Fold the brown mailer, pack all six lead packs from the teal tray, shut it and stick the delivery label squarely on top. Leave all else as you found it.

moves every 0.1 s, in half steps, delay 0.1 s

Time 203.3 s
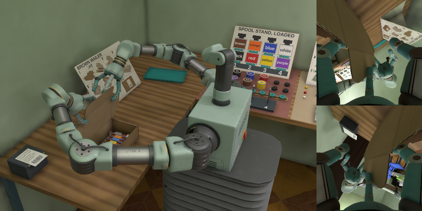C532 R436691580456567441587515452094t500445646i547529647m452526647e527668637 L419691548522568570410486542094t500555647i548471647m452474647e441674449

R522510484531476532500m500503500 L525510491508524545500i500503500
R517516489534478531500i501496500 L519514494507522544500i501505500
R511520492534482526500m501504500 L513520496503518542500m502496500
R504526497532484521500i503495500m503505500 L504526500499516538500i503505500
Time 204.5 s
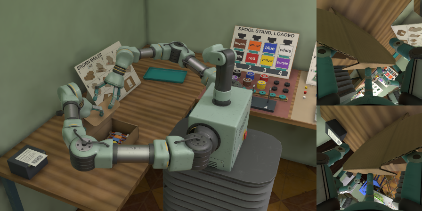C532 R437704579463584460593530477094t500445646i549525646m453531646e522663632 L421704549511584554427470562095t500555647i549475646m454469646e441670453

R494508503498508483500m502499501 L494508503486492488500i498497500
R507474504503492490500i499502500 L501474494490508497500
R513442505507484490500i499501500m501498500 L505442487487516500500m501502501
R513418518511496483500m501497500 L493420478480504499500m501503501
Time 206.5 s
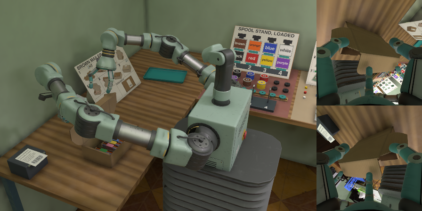C532 R433690591481591462598522502093t500445646i548527646m453527647e514650620 L409690545519591537445478581094t500555647i548473646m453473647e444653471

hold
R504498497 L505498498
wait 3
R513514496503486506500 L513514493503514506500
R520532492506474510500 L518530491506526510500
R522544493507470513500 L519544490507530513500
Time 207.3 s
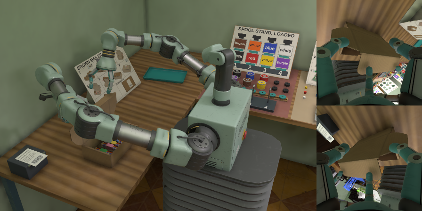C532 R433691591480591463597523506093t500445646i548527646m453527647e514650620 L409691544519591537448477582094t500555647i548473646m453473647e444654471

R517546493504478509500 L514546491504522509500
R508548497501492503500 L506548497503508504500m500499499
R502546501499506497500 L503548499498496499500
R502538501501522489500m501501500 L503538499491480495500
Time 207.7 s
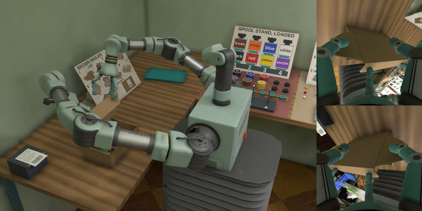C532 R436699590481591462595527517094t500445646i548527646m451527647e516655624 L411699543519591538459473587095t500555647i548473646m451473646e442659466

R504524500502534483500i499500500 L505524496484466492500t500497499i497501500m501499500
R514516498496540482500t500504500i494497500m506497500 L507514490487458486500t500494500i491505500m510504501
R520510501487542486500t500506500i492495500m509495500 L510508485497456480500t500495500
R524508501479544489500t500506500i492495500m508495500 L513508480506458476500t500494500i492504500m510506500
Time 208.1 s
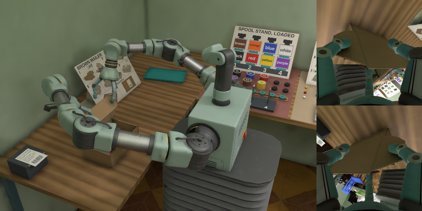C532 R436703590482592465598519500089t500447646i545526646m454527646e516657625 L412703542518592535443481580087t500551647i543475646m454473646e442661465

R523508499473544491500t500507500i493496500m509496500 L516508481509458473500t500494499i493503499m510506499
R522506491469542491500t500507499i493498499m509496499 L519508485509458469500t500494499i493503499m510506499
R521504486468540492500t500506499i492499499m510495499e530532534 L525504491510458467500t500494499i493502499m510506499
R518500478468536492500t500506499i492499499m509494499 L528502499512462468500t500495500i493500500m510506499
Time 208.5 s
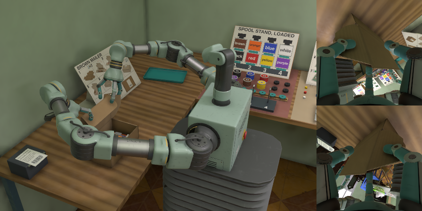C532 R440704590477587456596512474074t500456646i540518646m459525646e521661631 L414704540523587544423488563072t500544646i538483645m460476646e441665458

R516496474468532492500t500505500i491500500m508494499 L529496504513468471500t500495500i492499500m509507499
R510492472471524496500t500505500i491500500m507494499 L528494510514476473500t500496500i492499500m507506499
R506488471474518498500i490500499 L527490514514482478500t500499501i496496501m497501501
R501484476479510501500t500502500i491500499m503497500 L522486514513488484500t500497500i492499500m503504500
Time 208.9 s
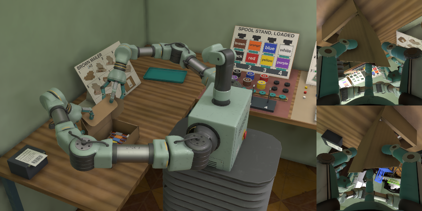C532 R442704586472580446590502456061t500463646i537516646m468520645e526665636 L418704540528580554412498548061t500538646i536485646m468480645e441671452

R504486479484504505500 L522486509513496489500i491500499m504504500
R524494481487496516500 L531494492522504498500t500497499
R545506478490488528500 L546506477529514508500
R559518472499480536500 L557520469530518520500
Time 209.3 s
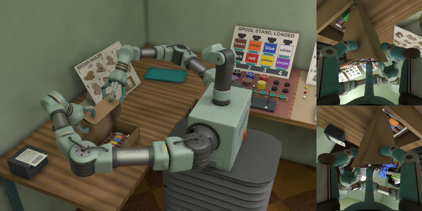C532 R443703583468573440589502455056t500464646i533516646m470518645e528669638 L421703541531573561412498547055t500535645i533484646m470483646e441674449

R560526468510478537500 L560526470523522530500
R553530467522478532500 L558532476511522535500
R546536468527478525500 L553536480503522538500
R540544471533478519500i498501500 L549544485497522537500t500501501i498499500m502499500
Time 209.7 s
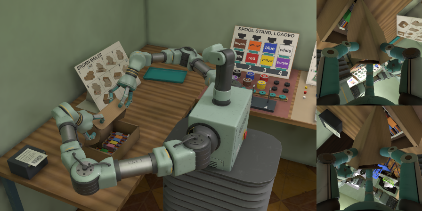C532 R452707578461570440592522467055t500464646i531516645m470517645e537675644 L431707536526570566420478555053t500535645i530485645m469484646e444682436

R533550475536480514500t500497501i502503501m497502501 L542552488492520537500t500504501i502497501m498497501
R527556483537484508500t500496501i504504501m495503501 L531558492487516534500t500505501i505496501m496496501
R519556490534488504500t500496501i505503501 L520558492484512530500i505496501m496497501
R512542495524492501500i503502501m497501501 L510542494487508520500i504497501m497498501
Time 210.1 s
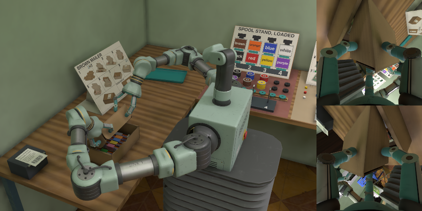C532 R458716575462578451592534483062t500461646i534519646m466520646e538673644 L437716534518578560432466565062t500539646i533481646m466481646e445682432

R505522498i502501501 L504522497492504512500m499499500
Rm499500500 Li500499500
Ri499500500 Li499500500
Rm501499500 Lm502501500
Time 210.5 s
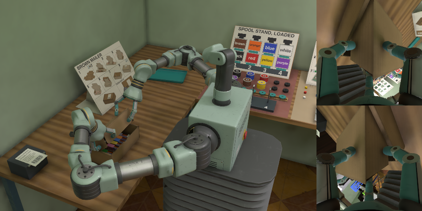C532 R458720574463582456593536488068t500459647i536521647m463521647e537672643 L437720534514582556437464568067t500541646i536479647m463479647e445682433

Lm503501500
R504508500504500500500t500498500i502501500m499500500 L504508497497500505500t500503500i502499500m501500500
R512524499515498501500 L508524493494502512500
R516540499522496505500t500497500i503501500m499501500 L511538488490504520500t500504500i503499500m500499500
R518544500528492508500t500498500m500501500 L509544487490506524500
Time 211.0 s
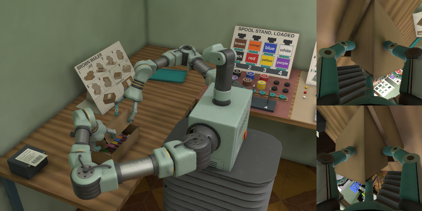C532 R459721575463583458593536489070t500457647i536521647m461521647e536672643 L438721533512583555438463569070t500543646i536479647m462478647e445682432

R516542499528490508500 L511540488488510528500
R516534495531488505500 L514534491485512528500
R513528489534486491500t500503499i496498499m504497499e453462469 L515526497473514522500t500496500i495503499m505504499
R509516487537482467500t500507499i492495499m508494499 L517516502453516512500t500493499i492505498m508506498
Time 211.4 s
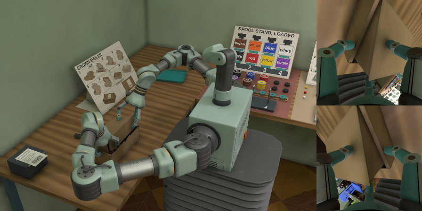C532 R462728575461587469591541500075t500454647i538522647m460524647e535671642 L439728531502587549447459574075t500547646i538478647m461476647e445682432

R505506487537482445500 L515506506436518498500
R500498487535484428500i495497499 L512498508421516488500m505506499
R500496487531488426500t500508499i495498499m508495498 L509496509422512482500t500492500i496502500m507505499
R498498487526490432500i496498499 L508498511430510484500i496502500m508507499
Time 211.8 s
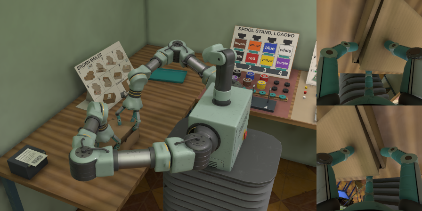C532 R463731574484598486597518515066t500456646i531517646m463523647e521660631 L441731531502598522455482588066t500545646i531483645m464477646e441673447

R497500492520494448500t500506500i499500500m507493498 L504500509444506487500t500494500i498500500m507507498
R497498494516496465500t500495501i509505501m494503501 L504500505461504493500t500504501i509495502m494497501
R503502495513498480500t500491502i510506502m492505502 L504502500474500498500t500507501i511494501m492495501
Rt500490502m493504501 L505506498t500508501i509495501
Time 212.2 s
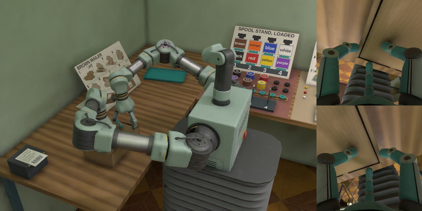C532 R463730573516599499597484519056t500463645i530517645m469518645e508654615 L441730531510599488459515590056t500538645i530483646m469482646e441663469

Rt500490502 Lt500508501i504498500
Rt500490502 Lt500508502
Rt500489502 Lt500508502
Rt500488502 Lt500509502
R501506498t500487502 L504508497t500510502
R502496501 L502496496497502496500
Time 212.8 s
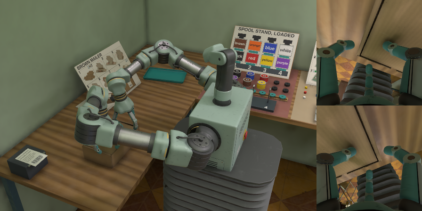C532 R463730573519598503596481518069t500460645i537522647m462522646e506653612 L441729531509598483458519589069t500541645i538478646m462478646e442662472

R504482505t500497502i496498499m503498500 L497480492t500501502i496502500m503502500
R506470510t500509501i489494500m510494500 L489458478t500490501i490506500m510506500
R510462516498502499500t500511500i490494500m510494500 L477440466i490506500m510506500
R513456518499506502500t500513499i491494500m510494500 L456444455t500487499i490506500m510506500
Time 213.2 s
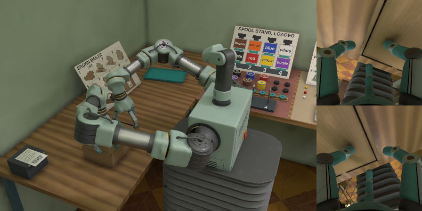C532 R463728574520598503596479519064t500459647i533520647m465520647e507652612 L440728530510598482459521589064t500540647i534480646m466480646e442660471

R510456519500512504500t500504499i496498499m504498499 L435464453504502500500t500488499i490506500m510506500
R501464521502520505500t500508498i491495497m509495497 L420486454521516502500t500494500i496502500m504502500
R487472520503528508500t500501500i498499500m501499500 L417498457543530504500t500496500i496502500m504503500
R472480519503536511500t500505499i494496499m506496499 L420504459564546506500t500497499i495502499m504503499
